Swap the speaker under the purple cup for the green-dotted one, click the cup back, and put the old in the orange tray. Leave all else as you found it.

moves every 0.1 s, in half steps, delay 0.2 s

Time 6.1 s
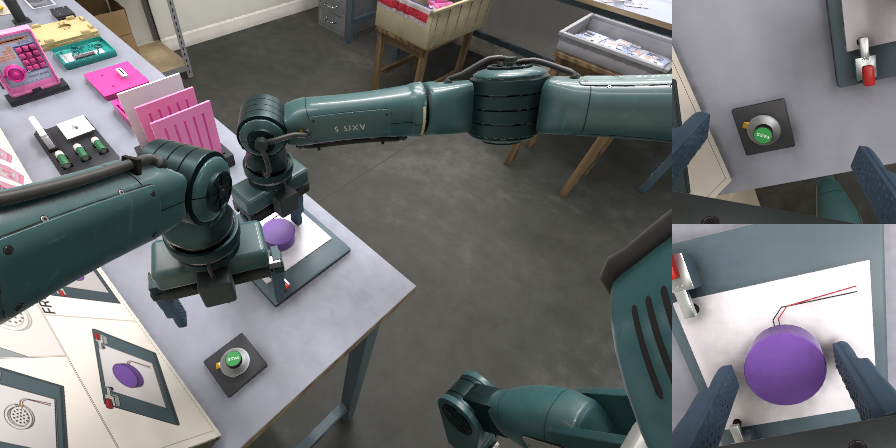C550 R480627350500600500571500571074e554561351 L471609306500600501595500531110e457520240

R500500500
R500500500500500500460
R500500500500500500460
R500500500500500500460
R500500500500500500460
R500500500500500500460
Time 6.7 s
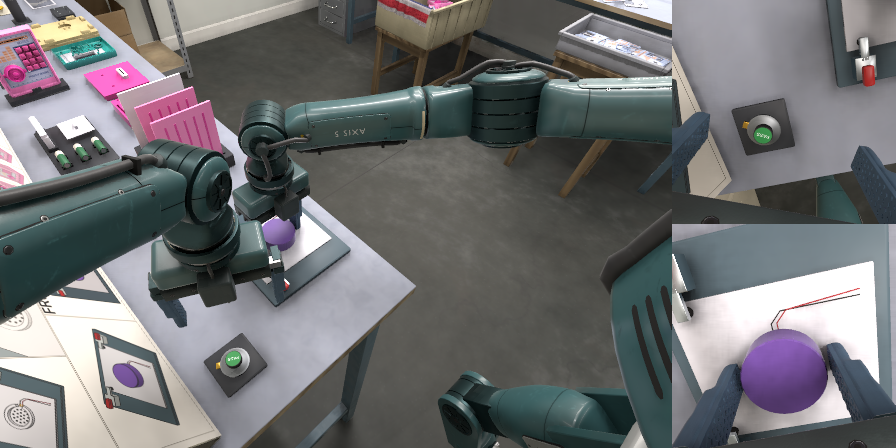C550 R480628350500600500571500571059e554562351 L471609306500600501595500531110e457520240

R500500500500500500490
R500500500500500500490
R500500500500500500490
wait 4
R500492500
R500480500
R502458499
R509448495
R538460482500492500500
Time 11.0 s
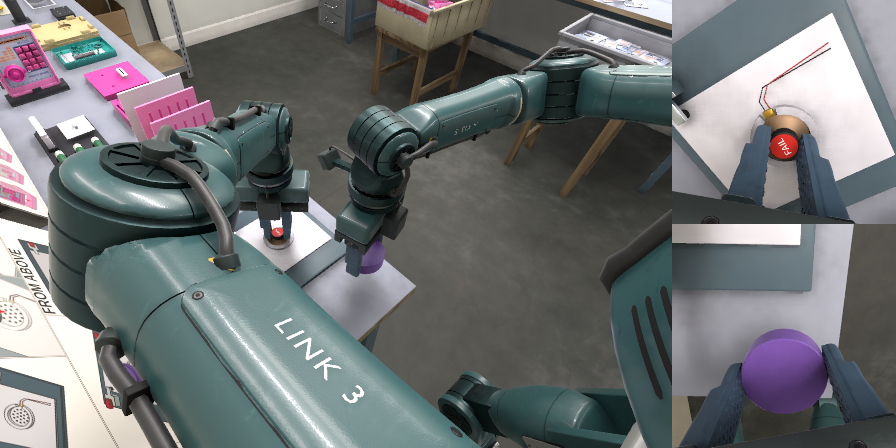C550 R516618334500600500553500585058e581566372 L479626350500600500600500501021e477541281

L498480501
L495460496500498500500
L481452476500488500500
L467462452500476500500
L448478431500462500500e452464438
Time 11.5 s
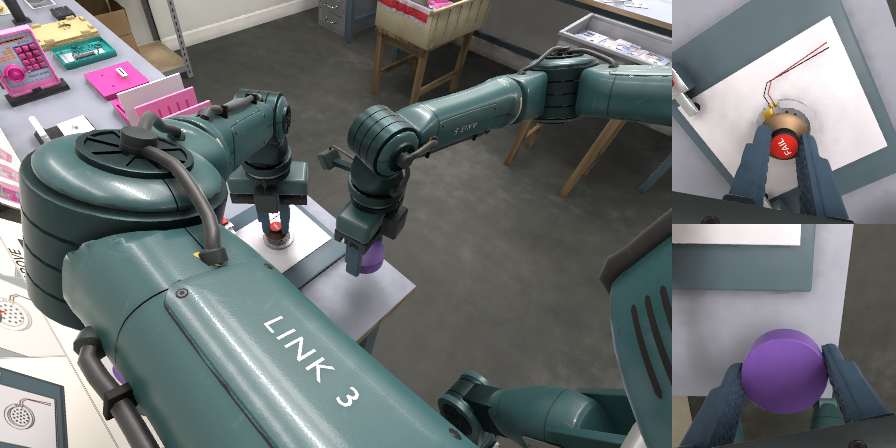C550 R516618334500600500553500585058e581566372 L478620348500600500600500505021e475537279

L440492417499456498500e453470430
L436500410499452498500
L437504412500454500500
L440508417500454500500
L448520426499458498500e477496441
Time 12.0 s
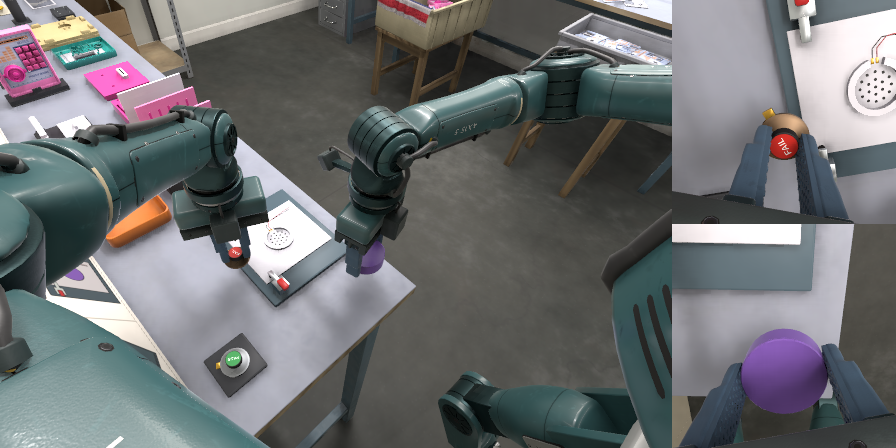C550 R516618334500600500553500585058e581566372 L461617326500600501589500545021e462530260

L466542453497474499500
L483558480498490501500
L497554495
L499536498
L500516500
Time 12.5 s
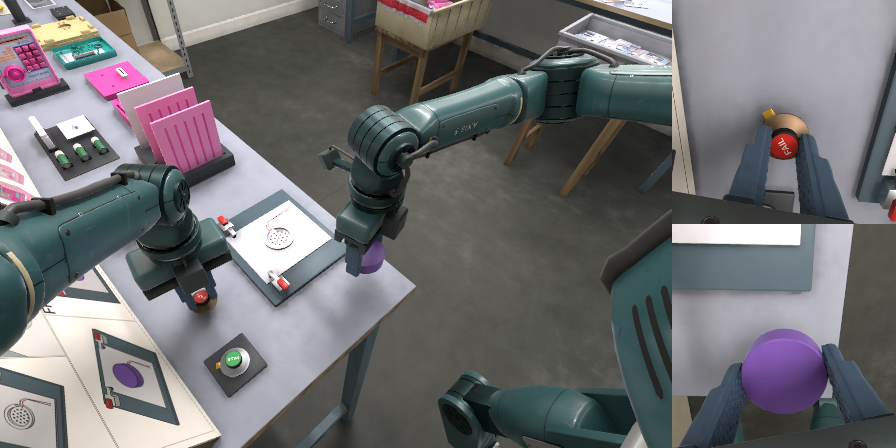C550 R516618334500600500553500585058e581566372 L455628317500600500581500559021e459534253

hold
hold
hold
L500500500500500500516
hold
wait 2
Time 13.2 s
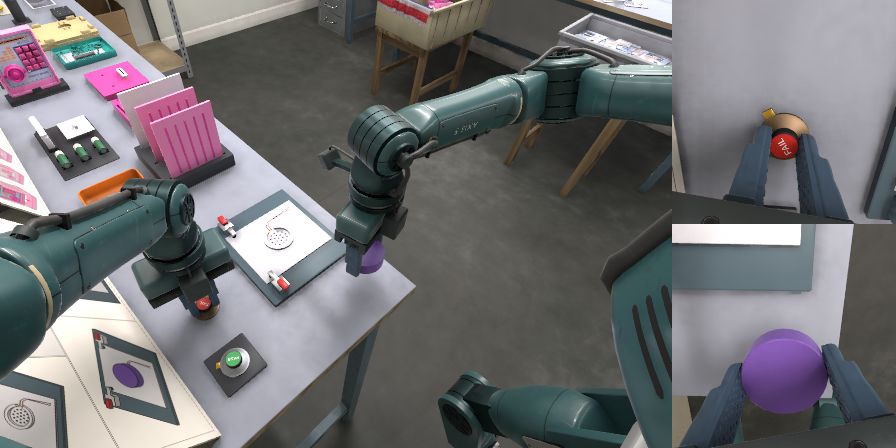C550 R516618334500600500553500585058e581566372 L455630317500600500581500559028e459535254

hold
hold
L500478500
L504458495500498500514
L524450470500484500500
L544460440500468500500e483472431
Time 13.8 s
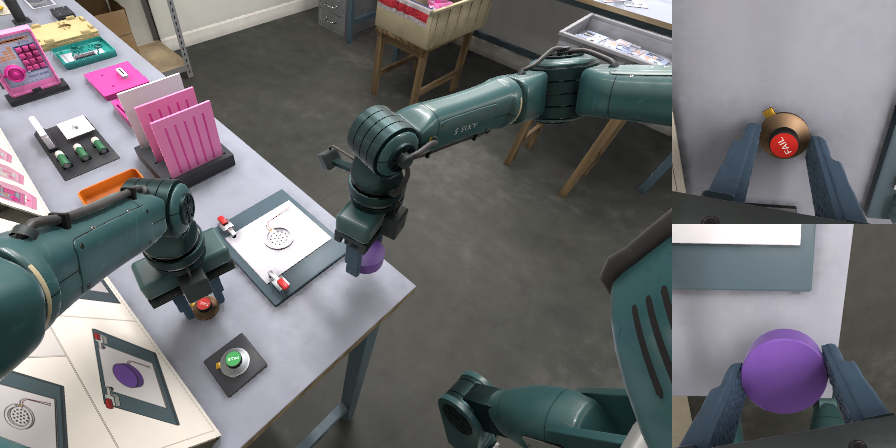C550 R516618334500600500553500585058e581566372 L455627317500600500581500559037e459533252

L556476421500458500500e485480426
L558492420499458498500e488492428
L550500434499466498500e492508438
L535500452500474500500
L518502476500486500500
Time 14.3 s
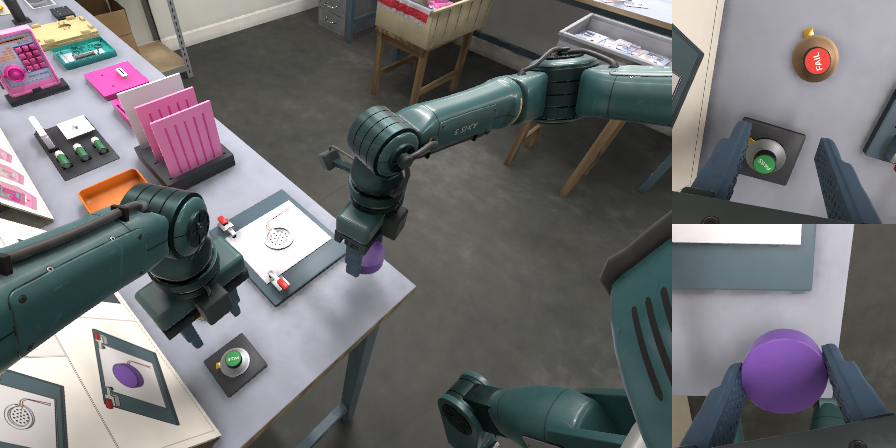C550 R516618334500600500553500585058e581566372 L468620300500600501558500581051e455529235

L505500493
L500500500
hold
L500502500499500498486
L500510500499498498500
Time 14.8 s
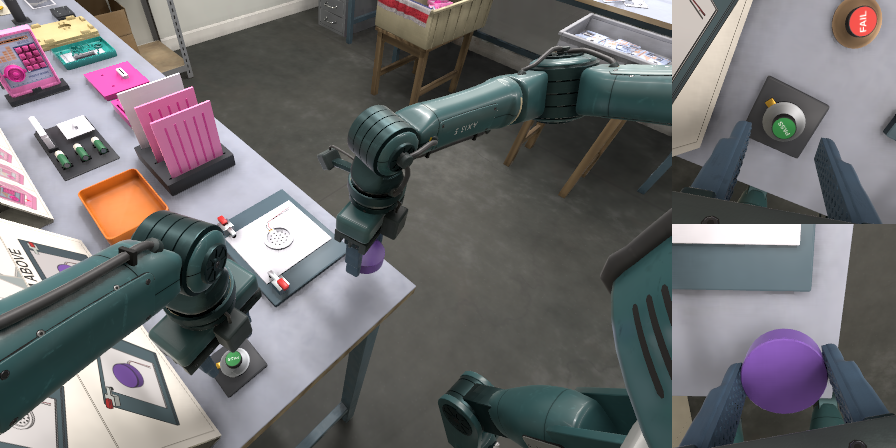C550 R516618334500600500553500585058e581566372 L470620296500600501553500585050e455529232

L500520500500496500500
L500526500
L500528500500496500500
L500528500500496500500
L500524500500496500500
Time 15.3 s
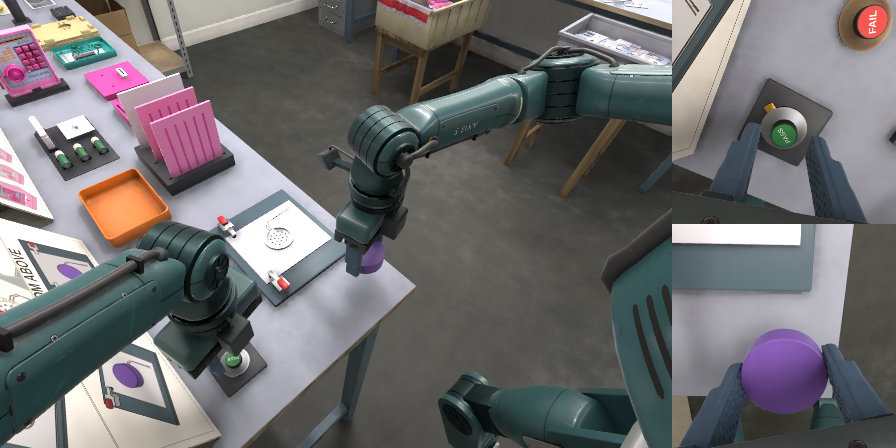C550 R516618334500600500553500585058e581566372 L470626296500600500550500586037e455532233

L500514500
L500504500
hold
L500500500500500500464
hold
hold
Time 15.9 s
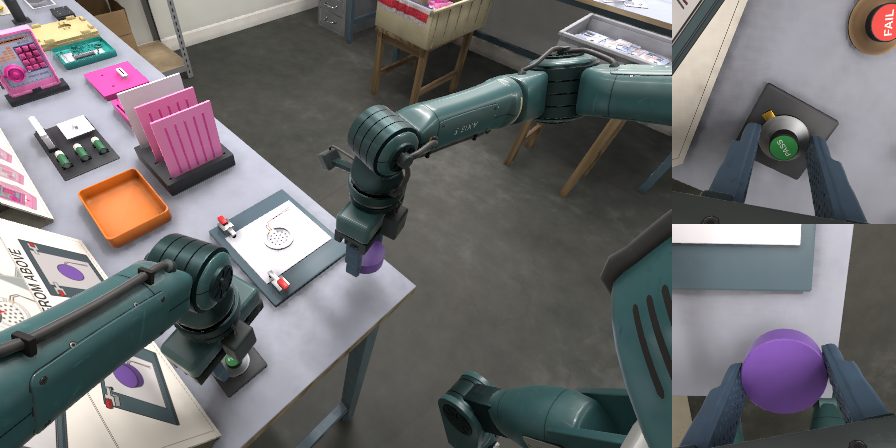C550 R516618334500600500553500585058e581566372 L470628296500600500549500587031e455534234

hold
hold
hold
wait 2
L500482500
L502462503
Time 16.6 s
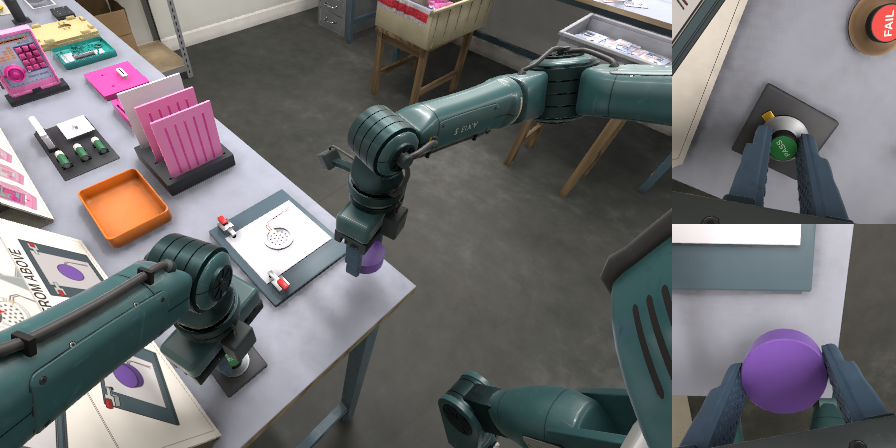C550 R516618334500600500553500585058e581566372 L470628296500600500549500587020e455534234

L502444520500510500500
L507442540500522500500
L511460570500540500500e508482562
L515484593500552500500e515494589
L517498606500558500500
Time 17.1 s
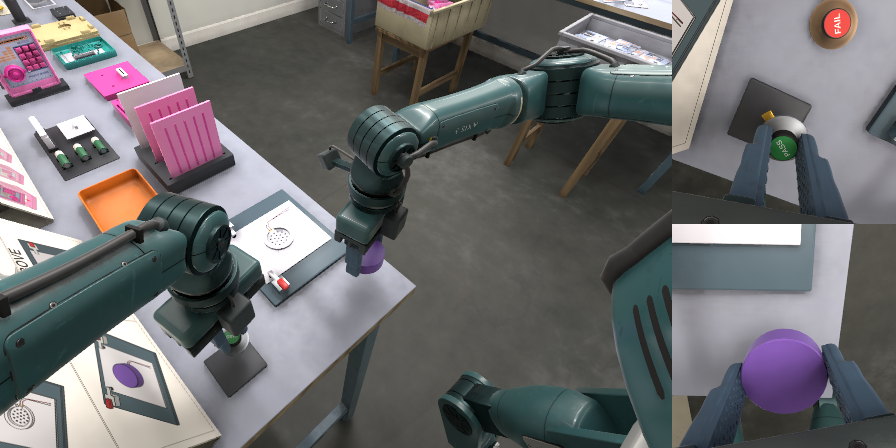C550 R516618334500600500553500585058e581566372 L472616307500600500566500575020e456529238

L517500606501558502500
L517500606501558502500
L517500606503558501500
L517502606502560499500
L516502599502556499500e552522585
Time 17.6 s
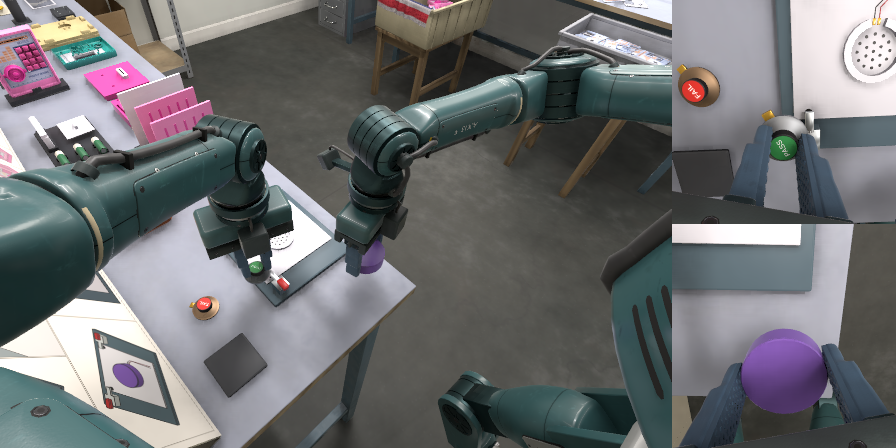C550 R516618334500600500553500585058e581566372 L476616334500600500595500533020e464533263

L514510580501548502500
L510520557501534502500
L504530530501518502500
L499534514
L498524504
